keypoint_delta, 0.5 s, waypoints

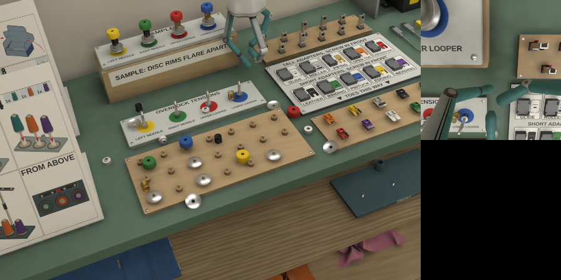R 27 705 964, 0 100 0, 99 0 -15, 8, tips 0 0 200, 13 8 146, -14 8 146. Base. Camera 732, -6 70 71, 100 9 0

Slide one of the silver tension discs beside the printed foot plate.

R528494433494501495504501503t500499500i500500500m500500500 B500500500
